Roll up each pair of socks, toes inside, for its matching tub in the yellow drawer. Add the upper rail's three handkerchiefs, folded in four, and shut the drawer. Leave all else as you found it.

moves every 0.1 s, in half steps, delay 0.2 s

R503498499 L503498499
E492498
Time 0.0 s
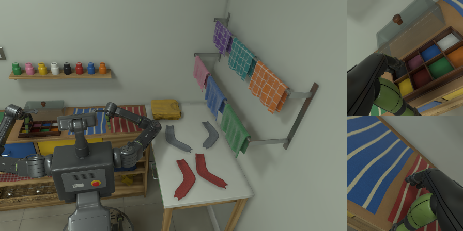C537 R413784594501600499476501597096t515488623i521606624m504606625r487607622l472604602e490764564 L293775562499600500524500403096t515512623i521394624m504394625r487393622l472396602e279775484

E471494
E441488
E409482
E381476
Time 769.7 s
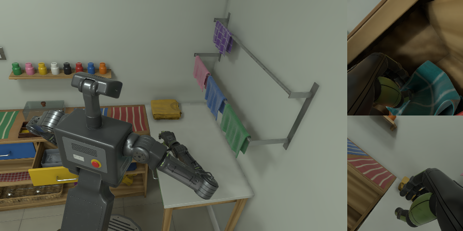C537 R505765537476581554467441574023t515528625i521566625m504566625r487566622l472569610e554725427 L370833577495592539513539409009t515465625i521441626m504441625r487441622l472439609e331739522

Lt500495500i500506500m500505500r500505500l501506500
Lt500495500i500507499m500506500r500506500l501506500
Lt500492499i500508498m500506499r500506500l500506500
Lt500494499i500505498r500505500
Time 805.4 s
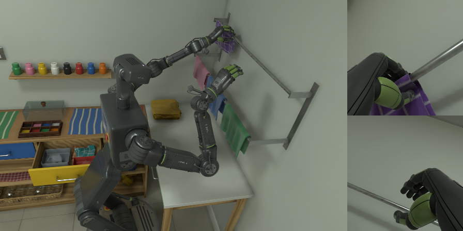C537 R579628508580509559508400505035t515522624i521572625m504572625r488572622l472575610e557715450 L595621619596515523486599497012t515468624i522440626m504441626r487438623l472435610e483682611

Lt500496500m500507499
Lt500495500m500507499r501502499
Lt500495500
Lt500494500m501508499
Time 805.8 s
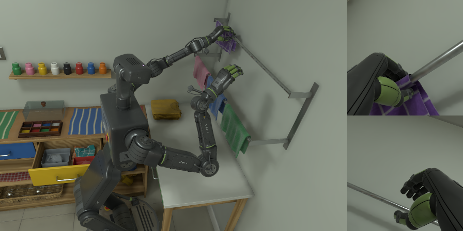C537 R579628508580509559508400505035t515522624i521572625m504572625r488572622l472575610e557716450 L595620619596515523486599497006t515464625i521441626m503445626r487440623l472435610e483682611

Lt500493499m501503498
Lt500493499m501505498
Lt501492497i500507498m500506497r500504498
Lm500507497
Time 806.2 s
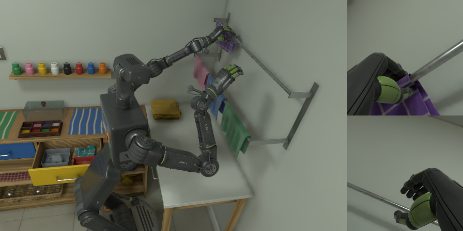C537 R579628508580509559508400505035t515522624i521572625m504572625r488572622l472575610e557716450 L595621619596515523485599497004t515462626i521440627m504446628r487439623l472435610e483682611

hold
Lr500503499
hold
hold
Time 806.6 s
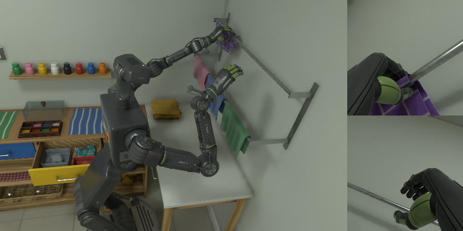C537 R579628508580509559508400505035t515522624i521572625m504572625r488572622l472575610e557715450 L595621619596515523485599497003t515462625i521441626m503446627r487439622l472435610e483682611

hold
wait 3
L497502501
L494498501
L494496501
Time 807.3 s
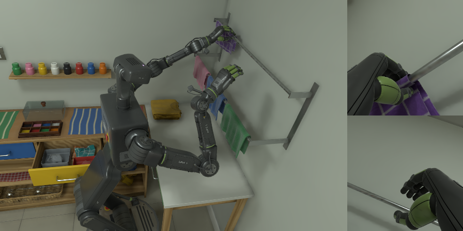C537 R579628508580509559508400505035t515522624i521572625m504572625r488572622l472575610e557715450 L595621619596515523486599497003t515462625i521441626m503446627r487439623l472435610e483682611

L494496501
L493496500l500501500
Lt500491498
hold
Ll500501500
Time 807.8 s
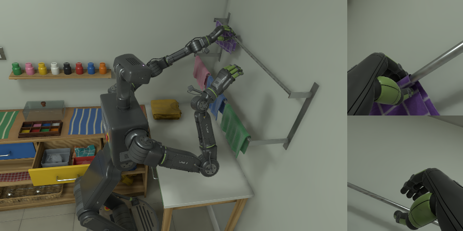C537 R579628508580509559508400505035t515522624i521572625m504572625r488572622l472575610e557715450 L595620619596515523485599496003t515463625i521442626m503447627r487440622l473436610e483681611

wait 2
Ll500502499
L497496498
L498496496l500501500
L498496492
L499498487
L500498483
L501496481
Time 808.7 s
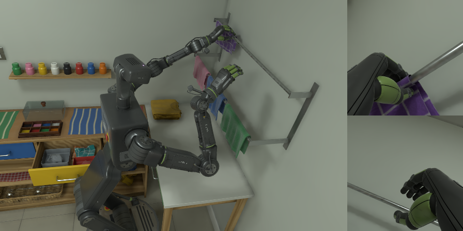C537 R579628508580509559507400505035t515522624i521572625m504572625r488572622l472575610e557715450 L595620619596515523485599496003t515463626i521443626m503448627r487441622l473437610e483681610

L500496478
L500498478
L500496478
L500496478
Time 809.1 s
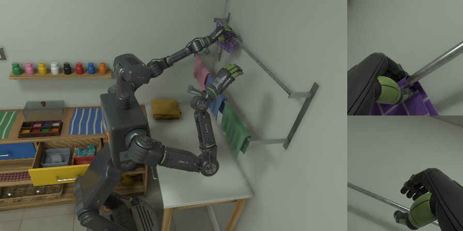C537 R579628509580509559508400506035t515522624i521572625m504572625r488572622l472575610e557715450 L595620618596515523485599496003t513464626i521443626m503448627r487441622l473437610e484682610

L500496478
L500496478
L500496478
L500496478
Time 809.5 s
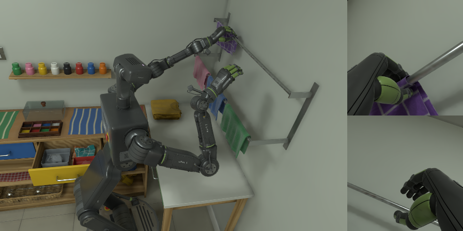C537 R579628509580509559507400506035t515522624i521572625m504572625r488572622l472575610e557715450 L596620615596515523485599496003t513464626i521443626m503448627r487441622l473437610e485682609

L500496478
L500496478
L500496478
L500496478
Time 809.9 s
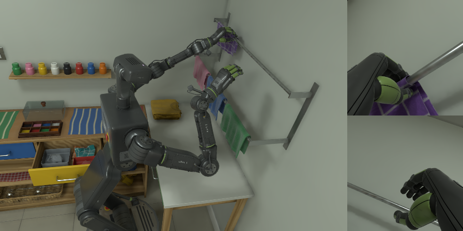C537 R579628509580509559508400506035t515522624i521572625m504572625r488572622l472575610e557715450 L596620613596515523485599496003t513464626i521443626m503448627r487441622l473437610e486683609

L499496480
L499496480
L500496478
L500496478
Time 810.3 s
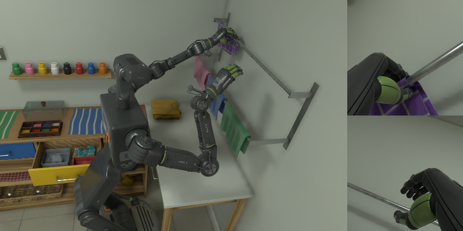C537 R579628509580509559508400506035t515522624i521572625m504572625r488572622l472575610e557715450 L597620610596515523485599496003t513464626i521443626m503448627r487441622l473437610e487683608

L500496478
L500496478
L500496478
L500496478
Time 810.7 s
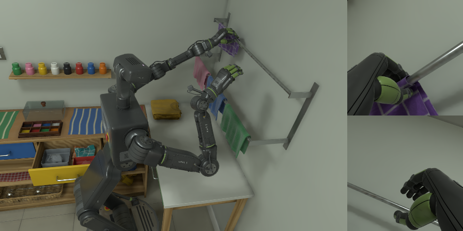C537 R579628509580509559507400506035t515522624i521572625m504572625r488572622l472575610e557715450 L597620608596515523485599496003t513464626i521443626m503448627r487441622l473437610e488684607

L500496478
L500496478
L500496478
hold
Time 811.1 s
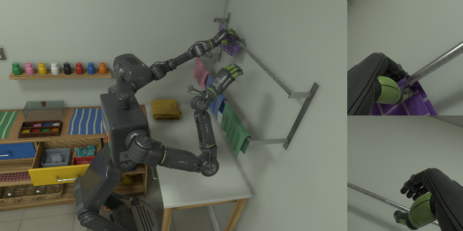C537 R579628509580509559507400506035t515522624i521572625m504572625r488572622l472575610e557715450 L598620605596515523485599496003t513464626i521443626m503448627r487441622l473437610e489684606

hold
L497496491
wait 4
L497496486
L500496483
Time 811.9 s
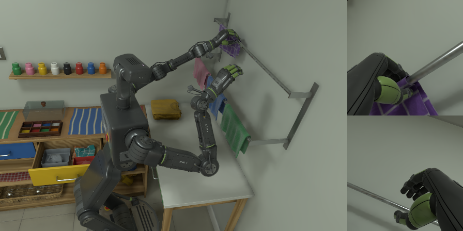C537 R579628509580509559508400506035t515522624i521572625m504572625r488572622l472575610e557715450 L598620603596515523485599496003t513464626i521443626m503448627r487441622l473437610e490684606

L499496480
L499496480
L500496478
L500496478
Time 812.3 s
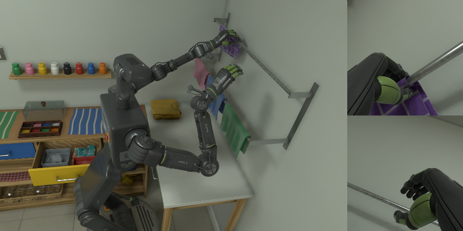C537 R579628509580509559508400506035t515522624i521572625m504572625r488572622l472575610e557715450 L599620602596515523485599496003t513464626i521443626m503448627r487441622l473437610e491684605

L500496478e507498493
L499496480e507500493
L499496480e507500493
L500496478e507498493
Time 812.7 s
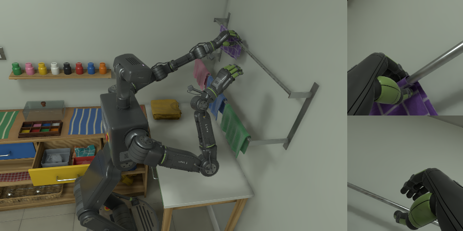C537 R579628509580509559507400506035t515522624i521572625m504572625r488572622l472575610e557715450 L599620599596515524485599496003t513464626i521443626m503448627r487441622l473437610e492684604

L500496478
L499496480
L499498480
L500496478
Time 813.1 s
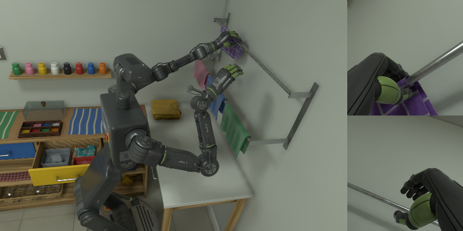C537 R579628509580509559507400506035t515522624i521572625m504572625r488572622l472575610e556715450 L600620597596515523485599496003t513464626i521443626m503448627r487441622l473437610e492684603

L500496478
L499496480
L499496480
L499496480
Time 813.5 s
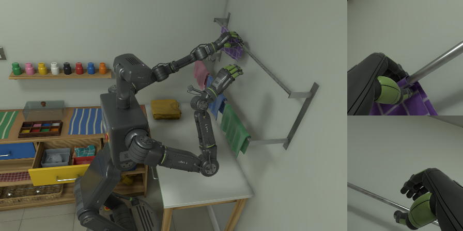C537 R579628509580509559507400506035t515522624i521572625m504572625r488572622l472575610e556715450 L600620594596515523485599496003t513464626i521443626m503449627r487441622l473437610e494684602

L500496478
L500496478
L499496480
L499496480
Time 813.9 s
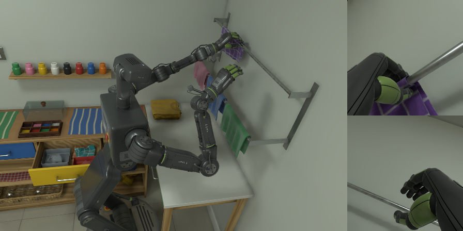C537 R579628509580509559508400506035t515522624i521572625m504572625r488572622l472575610e556715450 L601620592596515523485599496003t513464626i521443626m503449627r487441622l473437610e495684601

L499496480
L499496480
L499496480
L499496480
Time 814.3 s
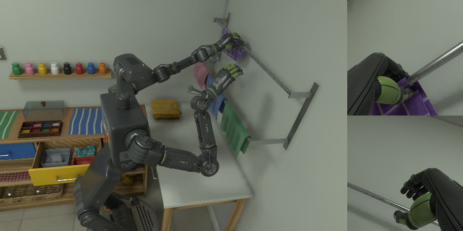C537 R579628509580509559508400506035t515522624i521572625m504572625r488572622l472575610e556715450 L601620589596515523485599496003t513464626i521443626m503449627r487441622l473437610e496685600

L499496480
L499496480
L499498480
L499498480
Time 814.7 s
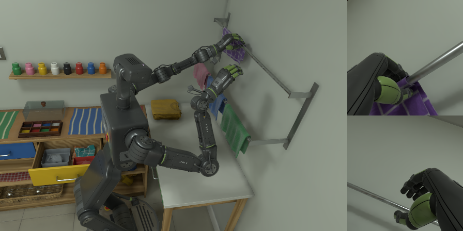C537 R579628509580509559508400506035t515522624i521572625m504572625r488572622l472575610e556715450 L602620587596515523485599496003t513464626i521443626m503449627r487441622l473437610e497685599

L499496480
L499496480
L499498480
L499498480
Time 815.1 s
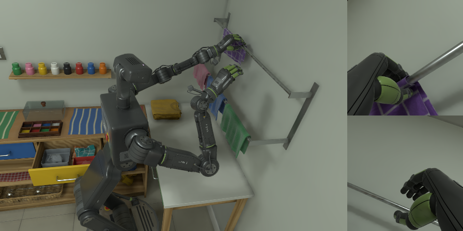C537 R579628509580509559508400506035t515522624i521572625m504572625r488572622l472575610e556715450 L602620585596515523485599496003t513464626i521443626m503449627r487441622l473437610e498685598

L499496480
L499496480
L499496480
L499498480e505496493
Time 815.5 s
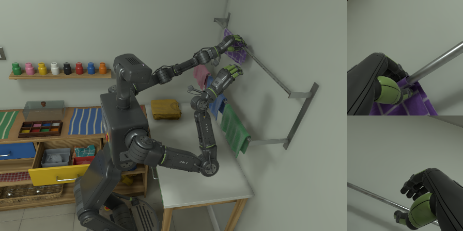C537 R579628509580509559508400506035t515522624i521572625m504572625r488572622l472575610e556715450 L603620582596515523485599496003t513464626i521443626m503449627r487441622l473437610e499685597

L497498481l500501499
L498496482
L499496480
L498496479l500500501
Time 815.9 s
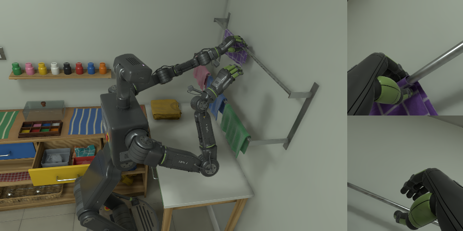C537 R579628509580509559508400506035t515522624i521572625m504572625r488572622l472575610e557715450 L603620580596515523486599496003t513464626i521443626m503448627r487441622l472437609e499684596

L498496479
L496496481l500501500
L498496482l500502499
R497498498 L496496481
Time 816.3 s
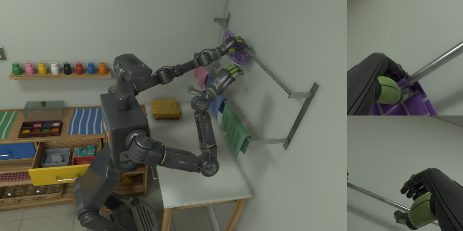C537 R579628509580509559508400505035t515522624i521572625m504572625r488572622l472575610e557715450 L604620577596515523485599496003t513464626i521443626m503448627r487441622l472437610e501684594

L496496481
L498496479l500501500
L498496479
L496496481
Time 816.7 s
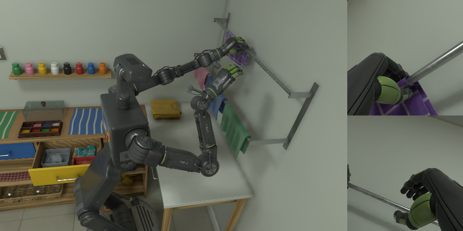C537 R579628509580509559508400505035t515522624i521572625m504572625r488572622l472575610e557715450 L604620575596515523485599496003t513464626i521443626m503448627r487441622l472437609e501684593

L498496482
L496496481
L496496481
L497496481
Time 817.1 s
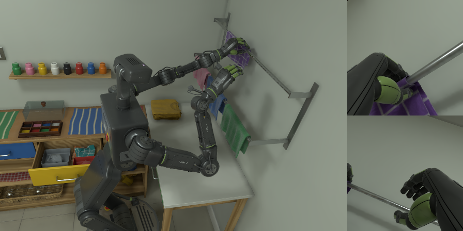C537 R579628509580509559508400505035t515522624i521572625m504572625r488572622l472575610e556715450 L605620572596515523485599496003t513464626i521443626m503448627r487441622l472437609e503684592

L497496481
L497496481
L496496481
L496496481
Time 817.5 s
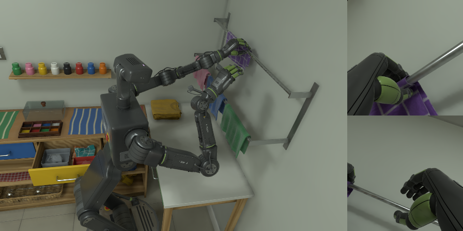C537 R579628509580509559508400505035t515522624i521572625m504572625r488572622l472575610e556715450 L605620570596515523485599496003t513464626i521443626m503448627r487441622l472437609e504684590

L496496481
L496496481
L496496481
L495496482
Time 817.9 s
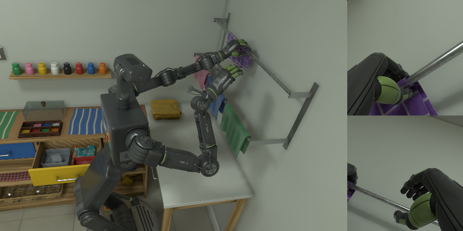C537 R579628509580509559508400505035t515522624i521572625m504572625r488572622l472575610e556715450 L606620567596515523485599496003t513464626i521443626m503448627r487441622l472437609e505684589

L495496482
L497496481
L496496481
L496496481
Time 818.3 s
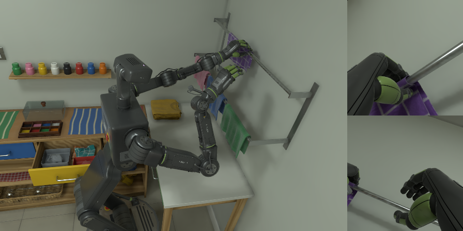C537 R579628508580509559508400505035t515522624i521572625m504572625r488572622l472575610e556715450 L606620565596515523485599496003t513464626i521443626m503448627r487441622l472437609e505684587

L497496481e503496492
L497496481e503496492
L495496482e503500492
L496496481e504500491
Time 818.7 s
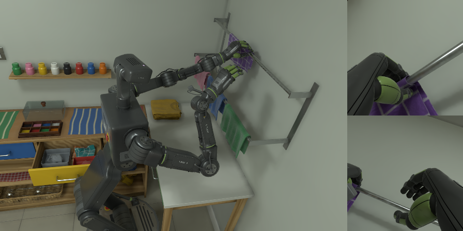C537 R579628508580509559508400505035t515522624i521572625m504572625r488572622l472575610e557715450 L607620562596515523485599496003t513464626i521443626m503448627r487441622l472437609e506683586

L495496479
L495496479
L497496481
L495496482
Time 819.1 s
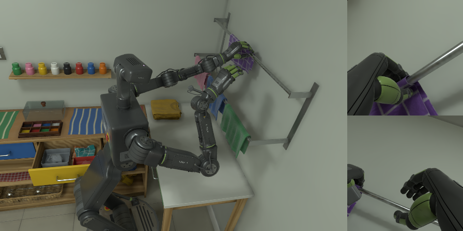C537 R579628508580509559508400505035t515522624i521572625m504572625r488572622l472575610e557715450 L607620560596515523485599496003t513464626i521443626m503448627r487441622l472437609e507683584

L495496482
L495496482
L494496484
hold
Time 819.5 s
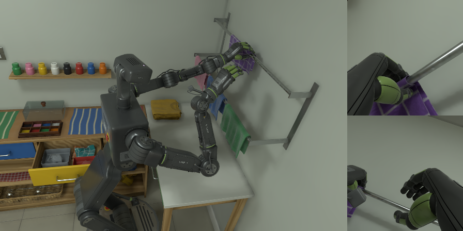C537 R579628508580509559508400505035t515522624i521572625m504572625r488572622l472575610e557715450 L608620557596515523485599496003t513464626i521443626m503448627r487441622l472437609e508683583

hold
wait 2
L496498499500500500500
hold
hold
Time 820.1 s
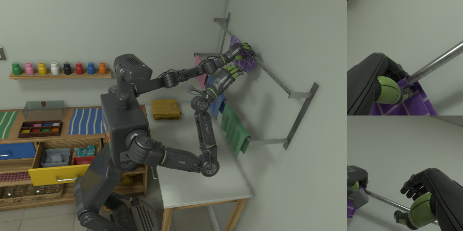C537 R579628508580509559508400505035t515522624i521572625m504572625r488572622l472575610e557715450 L608620556596515523485599496003t513464626i521443626m503448627r487441622l472437609e508682582

hold
L497498501
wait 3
Lm501504498
Lt502496498i500500499m500498499r500498500l500498500
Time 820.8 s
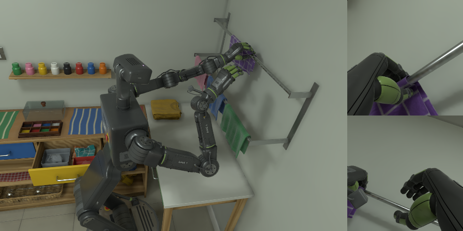C537 R579628508580509559508400505035t515522624i521572625m504572625r488572622l472575610e556716450 L608620557596515523485599496003t514464626i521443626m503449627r487441622l472437609e508683582

Lt502506499i500492500m500488500r500492500l500493500
Lt501513499i500487500m500483499r501491500l500491500
Lt500514499i500488500m500485499r500490500l500492500
Lt500509500i500493500m500491500r500494500
Lm500496500
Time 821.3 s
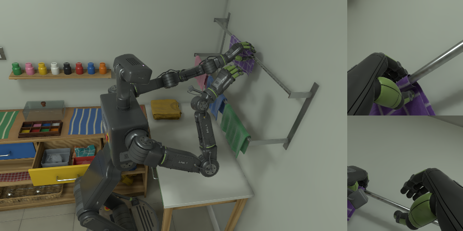C537 R579628508580509559508400505035t515522624i521572625m504572625r488572622l472575610e556716450 L608620557596515523485599496022t515471625i521434626m504435626r488433622l472430609e508683582

hold
hold
hold
hold
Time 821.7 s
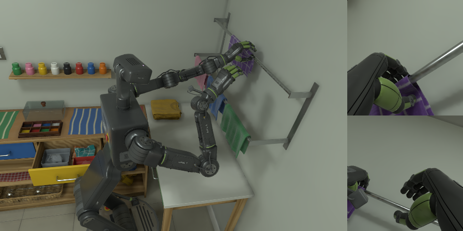C537 R579628508580509559508400505035t515522624i521572625m504572625r488572622l472575610e556716450 L608620557596515523485599496033t515478625i521429625m504429625r487429622l472427609e508683582

hold
L495498504
L494498505
hold
